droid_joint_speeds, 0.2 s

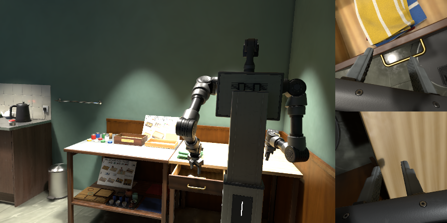R joints -11 7 -23 118 30 -83 -97, 394 -196 906, 38 6 -92, 93 0 38, 34. L joints -57 8 0 119 0 -35 -27, 126 300 838, 46 1 -89, -51 -81 -28, 58. Torso joints 940. Base. Camera -1437 104 1423, 96 25 -12, 26 -97 3

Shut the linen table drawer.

[0.00, 0.00, -0.01, 0.00, 0.00, 0.00, 0.01, 0.69, -0.08, -0.04, -0.10, -0.27, 0.19, 0.57, -0.71, 0.49, 0.000, 0.000, 0.000, 0.00]
